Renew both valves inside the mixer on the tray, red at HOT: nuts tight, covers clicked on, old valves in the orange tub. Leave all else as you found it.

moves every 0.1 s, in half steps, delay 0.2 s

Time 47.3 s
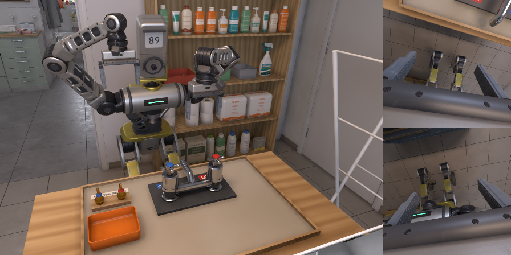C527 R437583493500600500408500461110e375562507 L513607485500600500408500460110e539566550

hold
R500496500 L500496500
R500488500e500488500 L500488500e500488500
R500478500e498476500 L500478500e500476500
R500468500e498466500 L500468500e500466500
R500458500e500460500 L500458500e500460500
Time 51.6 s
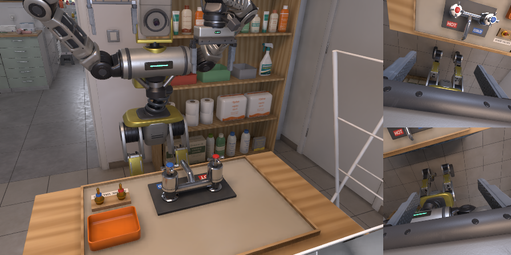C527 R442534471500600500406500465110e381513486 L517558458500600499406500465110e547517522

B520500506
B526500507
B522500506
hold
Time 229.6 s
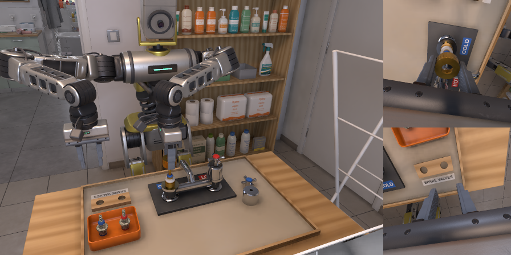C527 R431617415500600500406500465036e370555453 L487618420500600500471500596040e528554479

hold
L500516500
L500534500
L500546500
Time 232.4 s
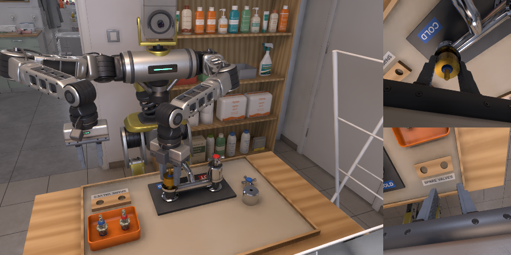C527 R431617415500600500406500465036e370555453 L487634420500600500578500438040e530568477

L500500500500608500500
L500500500500608500500
L500500500500610500500
L500500500500610500500
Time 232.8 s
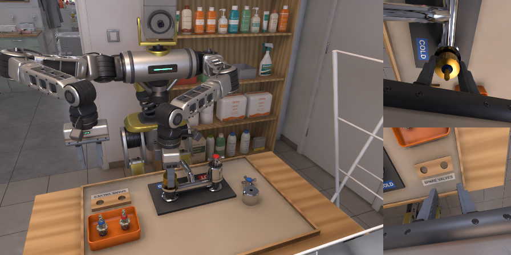C527 R431617415500600500406500465036e370555453 L487634420500600500508500400040e530569477

L500500500500608500500
L500500500500608500500
L500500500500608500500
L500500500500604500500
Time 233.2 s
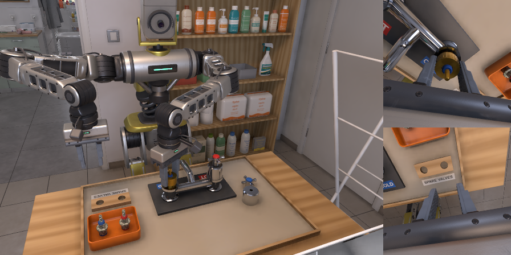C527 R431617415500600500406500465036e370555453 L487634420500600500441500420040e530570477

L500500500500588500500
L500500500500568500500
L500500500500538500500
hold
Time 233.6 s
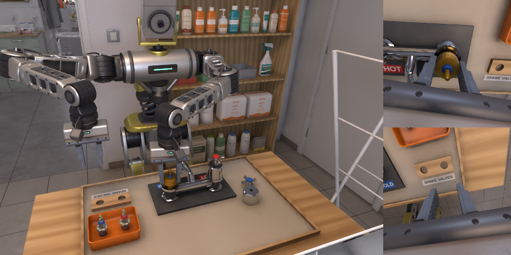C527 R431617415500600500406500465036e370555453 L487634420500600500401500488040e531571477

L500500500500502500500
hold
hold
L500500500500498500513
L500500500500492500500
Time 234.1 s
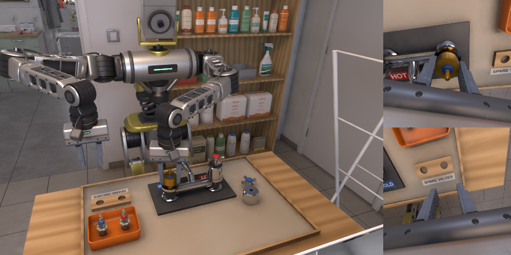C527 R431617415500600500406500465036e370555453 L487634420500600500400500499040e531571477

L500500500500468500500e498492500
L500500500500442500500
L500500500500418500500
L498500500500402500500
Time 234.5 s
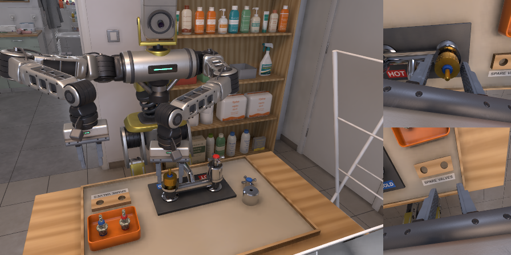C527 R431617415500600500406500465036e370555453 L487634420500600500401500488053e530570477

L500500500500396500500
L500500500500394500500
L500500500500392500500
L500500500500392500500
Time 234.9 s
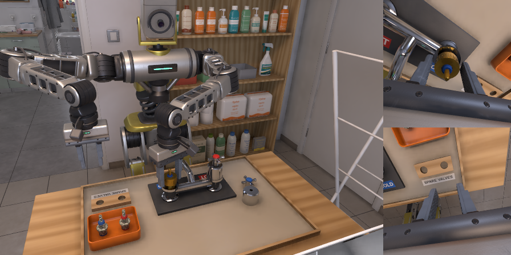C527 R431617415500600500406500465036e370555453 L487634420500600500431500427053e530570477

L500500500500392500500
L500500500500392500500
L500500500500392500500
L500500500500392500500
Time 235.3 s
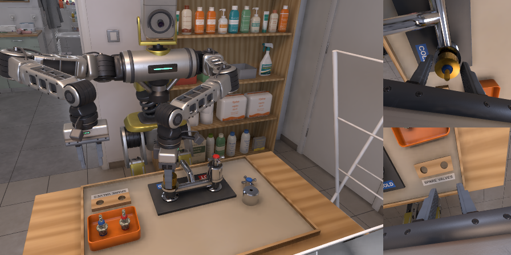C527 R431617415500600500406500465036e370555453 L487634420500600500496500400053e530569477

L500500500500392500500e498488500
L500500500500392498500
L500498500500392498500
L500500500500392500500
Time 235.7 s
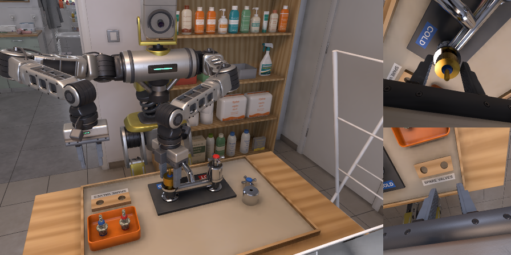C527 R431617415500600500406500465036e370555453 L487634420500600500577501436053e530567477

L500500500500392500500
L500500500500392500500
L500500500500392500500
L500500500500392500500
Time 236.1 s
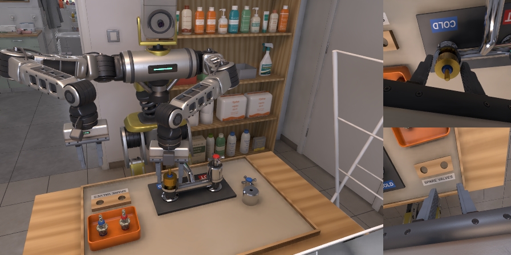C527 R431617415500600500406500465036e370555453 L487634420500600500599500513053e529566477

L500500500500392500500
L500500500500392500500
L500500500500394500500
L500500500500398500500
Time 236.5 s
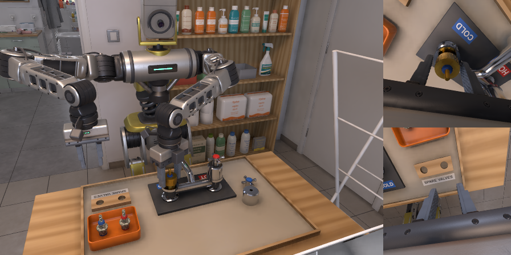C527 R431617415500600500406500465036e370555453 L487634420500600500567500575053e529565477

L500500500500412500500
L500500500500432500460
L500500500500464500460
L500500500500496500460
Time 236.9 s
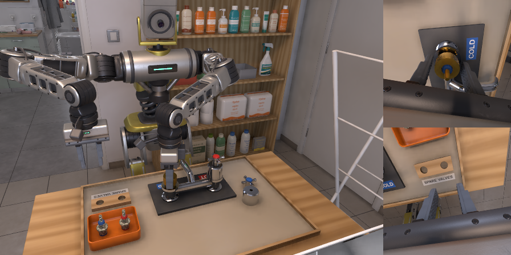C527 R431617415500600500406500465036e370555453 L487634420500600500495500600053e529563477

L500500500500530500490
L500500500500558500490
L500500500500582500490
L500500500500598500500
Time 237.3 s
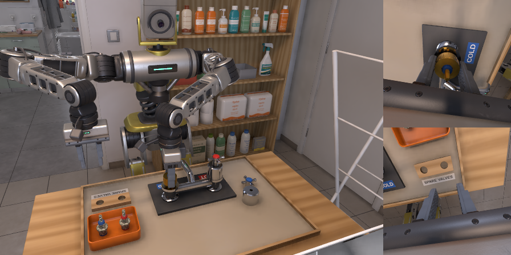C527 R431617415500600500406500465036e370555453 L487634420500600500482500598040e529563477

L500500500500606500500
L500500500500608500500
L500500500500608500500
L500500500500608500500
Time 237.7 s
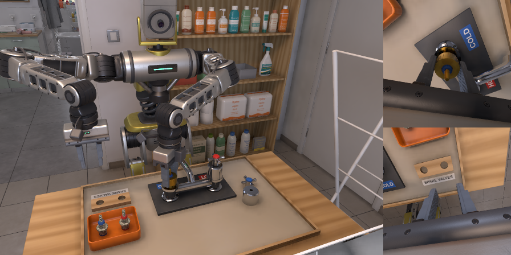C527 R431617415500600500406500465036e370555453 L487634420500600500549500587040e529565477

L500500500500608500500
L500500500500608500500
L500500500500608500500
L500500500500608500500
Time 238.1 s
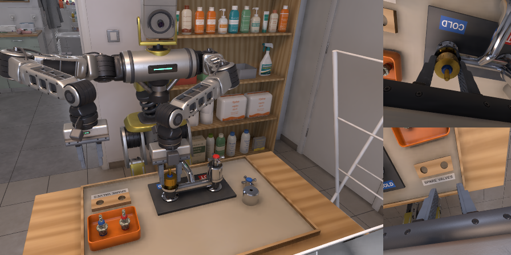C527 R431617415500600500406500465036e370555453 L487634420500600500597500524040e530567477

L500500500500608500500
L500500500500608500500
L500500500500608500500
L500500500500608500500
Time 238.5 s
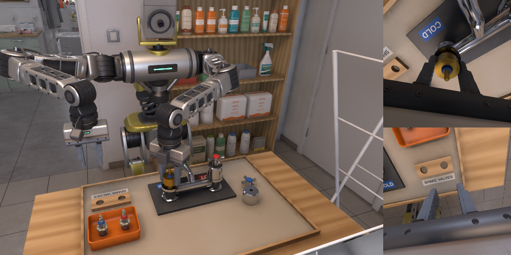C527 R431617415500600500406500465036e370555453 L487634420500600500589500454040e530568477

L500500500500608500500
L500500500500608500500
L498500500500608500500
L498500500500608500500
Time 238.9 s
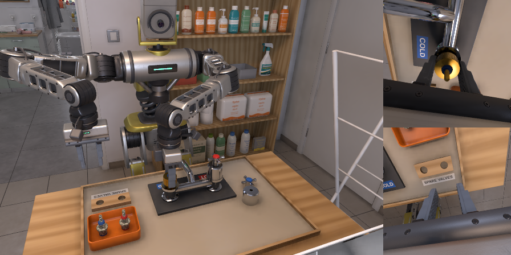C527 R431617415500600500406500465036e370555453 L487634420500600500518500402040e530569477

L500500500500608500500
L500500500500608500500
L500500500500608500500
L500500500500604500500
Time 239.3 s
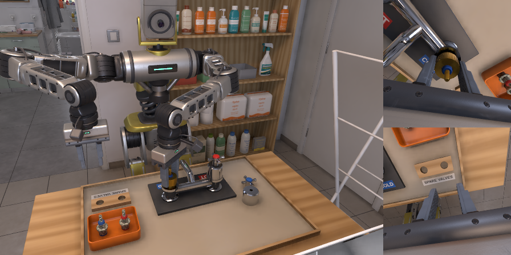C527 R431617415500600500406500465036e370555453 L487634420500600500441500419040e530570477

L500500500500588500500
L500500500500568500500
L500500500500538500500
hold
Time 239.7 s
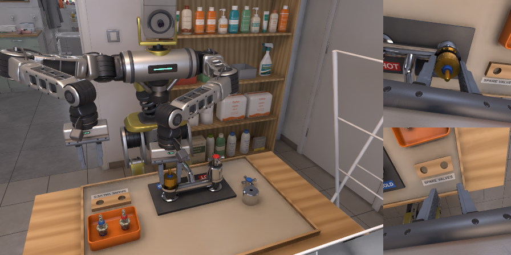C527 R431617415500600500406500465036e370555453 L487634420500600500403500475040e531571477

L500500500500502500500
hold
hold
L500500500500498500512
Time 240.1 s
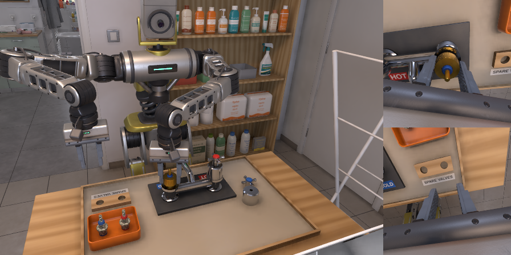C527 R431617415500600500406500465036e370555453 L487634420500600500400500499040e531571477

L500500500500492500500
L500500500500468500500
Re500502500 L500500500500442500500e498492500
L500500500500418500500
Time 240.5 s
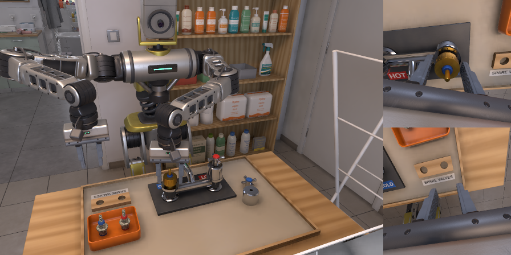C527 R431617415500600500406500465036e370555453 L487634420500600500400500496052e531571477

L500498500500402500500
L498500500500396502500
L500500500500394500500
L500500500500392500500
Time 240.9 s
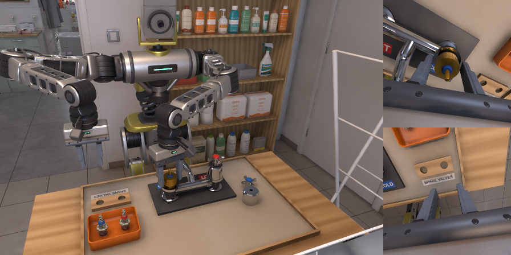C527 R431617415500600500406500465036e370555453 L487634420500600500425500434052e530570477

L500500500500392500500
L500500500500392500500
L500500500500392500500
L500500500500392500500
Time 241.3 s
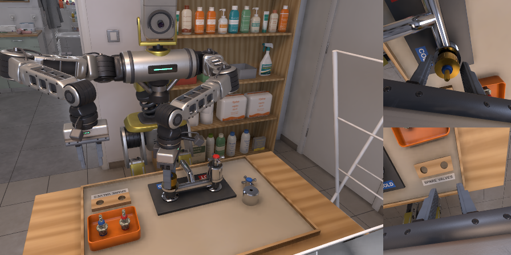C527 R431617415500600500406500465036e370555453 L487634420500600500496500400052e530569477

L500500500500392500500
L500500500500392500500
L500500500500392500500e498490500
L500500500500392500500
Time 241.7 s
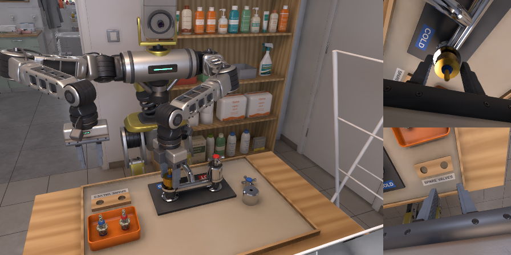C527 R431617415500600500406500465036e370555453 L487634420500600500562500422052e530569477

L500500500500392500500
L500500500500392500500
L500500500500392500500
L500500500500392500500
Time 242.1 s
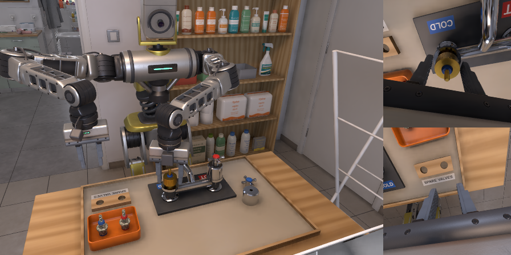C527 R431617415500600500406500465036e370555453 L487634420500600500600500502052e530567477

L500500500500392500500
L500500500500392500500
L500500500500392500500e494486500
L500500500502394500500
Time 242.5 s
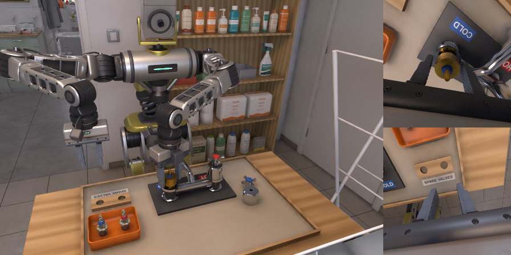C527 R431617415500600500406500465036e370555453 L487634420500600500567500575052e529566477

L500498500502398500500
L500500500500412500500
L500500500500432500460
L500500502500464500460
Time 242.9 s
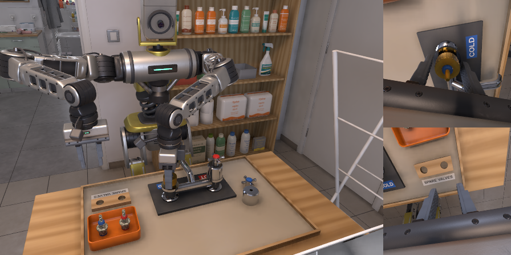C527 R431617415500600500406500465036e370555453 L487634420500600500503500600052e528563477

L500500500500496500460
L500500500500530500490
L500500500500558500490
L500500500500582500490
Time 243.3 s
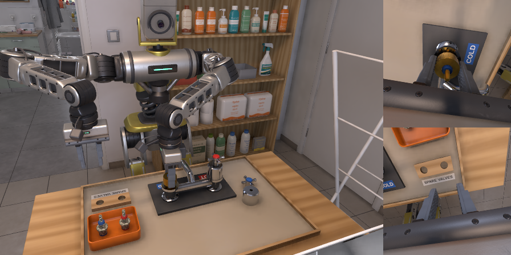C527 R431617415500600500406500465036e370555453 L487634420500600500477500597040e528563477

L500500500500598500500
L500500500500606500500
L500500500500608500500
L500500500500608500500
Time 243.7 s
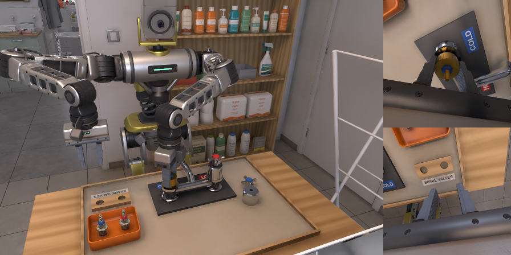C527 R431617415500600500406500465036e370555453 L487634420500600500540500592040e529564477

L500500500500608500500
L500500500500608500500
L500500500500608500500
L500500500500608500500
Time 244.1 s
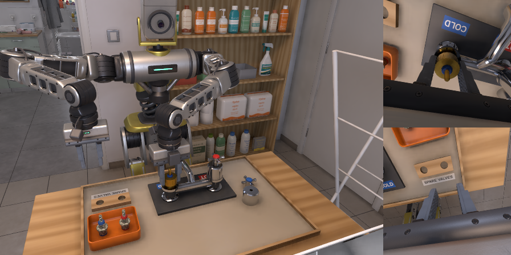C527 R431617415500600500406500465036e370555453 L487634420500600500590500543040e529566477

L500500500500608500500
L500500500500608500500
L500500500500608500500
L500500500500608500500
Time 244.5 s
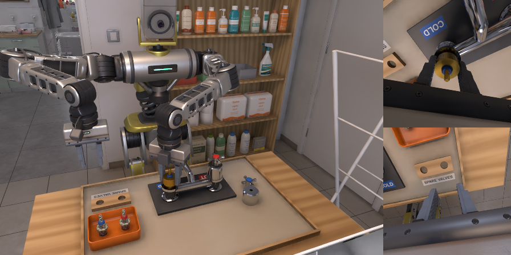C527 R431617415500600500406500465036e370555453 L487634420500600500589500455040e530567477

L498500500500608500500
L498500500500608500500
L498500500500610500500
L500500500500610500500
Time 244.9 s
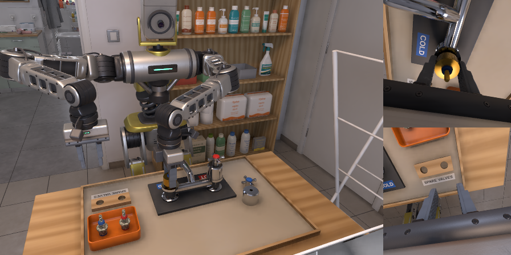C527 R431617415500600500406500465036e370555453 L487634420500600500528500404040e530569477

L498500500500608500500
L498500500500608500500
L498500500500608500500
L500500500502606500500
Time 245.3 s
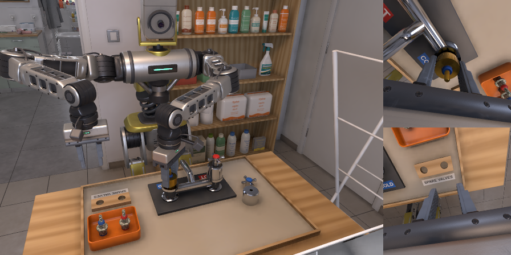C527 R431617415500600500406500465036e370555453 L487634420500600500449500414040e530570477

L500500500502604500500
L500500500500588500500
L500500500500568500500
L500500500500538500500
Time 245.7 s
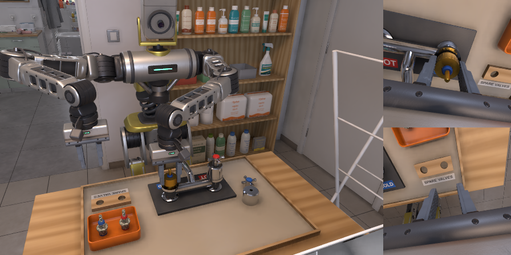C527 R431617415500600500406500465036e370555453 L487634420500600500403500475040e530571477

hold
L500500500500502500500
hold
hold
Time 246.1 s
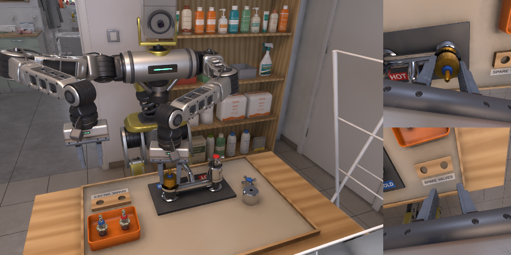C527 R431617415500600500406500465036e370555453 L487634420500600500400500499040e530571477

L500500500500498500513
L500500500500492500500
L500500500500468500500
L500500500500442500500
L500500500500418500500
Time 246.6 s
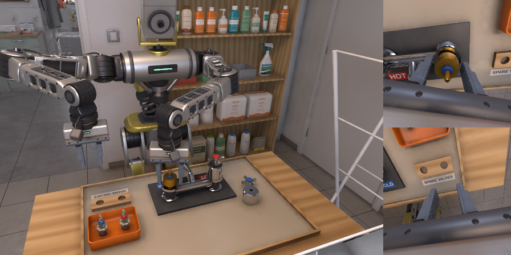C527 R431617415500600500406500465036e370555453 L487634420500600500400500497053e530571477

L500500500500402500500e498490500
L500500500500394500500
L500500500500392500500
L500500500500392500500
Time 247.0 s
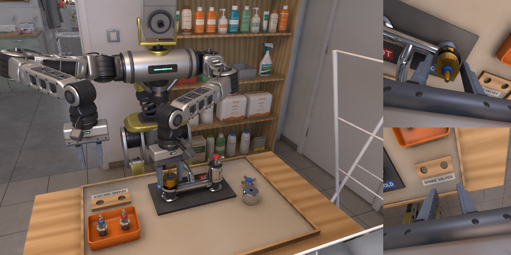C527 R431617415500600500406500465036e370555453 L487634420500600500413500451053e530570477

L500498500500392500500
L500500500500392500500
L500500500500392500500
L498500500500392500500
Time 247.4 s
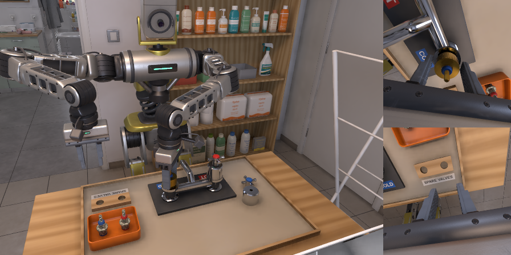C527 R431617415500600500406500465036e370555453 L487634420500600500476500403053e530569477

L498500500500394500500
L500500500500394500500
L502500500500392500500
L502500500500392500500
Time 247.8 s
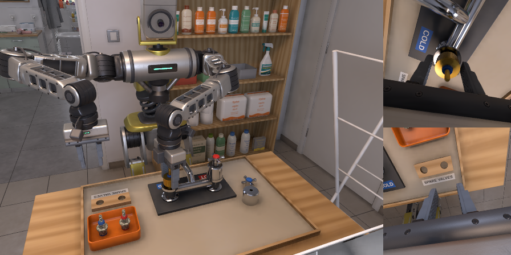C527 R431617415500600500406500465036e370555453 L487634420500600500562500422053e530569477

L500500500500392500500e496486500
L500500500500392500500
L498500500500392500500
L500500500500392500500
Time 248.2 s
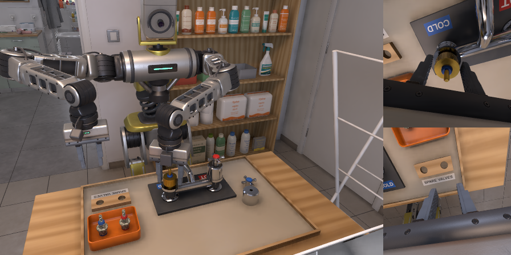C527 R431617415500600500406500465036e370555453 L487634420500600500600500492053e530567477

L500500500500392500500
L500500500502392500500
L500500500502392500500
L500500500500392500500
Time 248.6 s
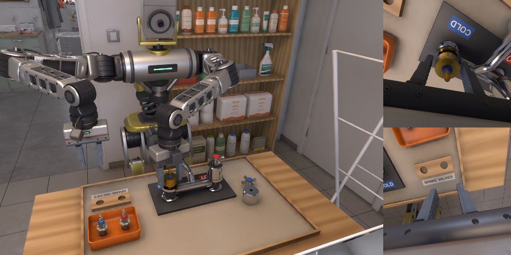C527 R431617415500600500406500465036e370555453 L487634420500600500581500559053e529565477

L500500502500396500500
L500500500500412500500
L500500500500434500460
L500500500500466500460
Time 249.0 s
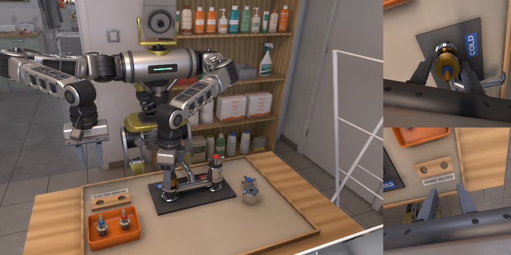C527 R431617415500600500406500465036e370555453 L487634420500600500503500600053e529564477

L500500500500496500460
L500500500500528500500
L500500500500558500500
L500500500500582500500
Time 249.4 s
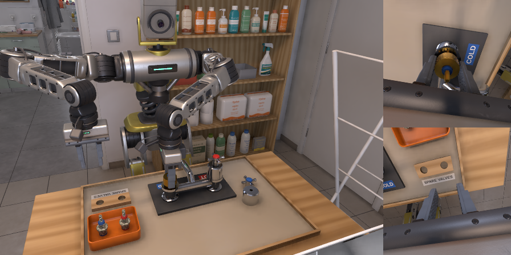C527 R431617415500600500406500465036e370555453 L487634420500600500474500597040e528563477

L500500500500598500500
L500500500500606500500
L500500500500608500500
L500500500500608500500
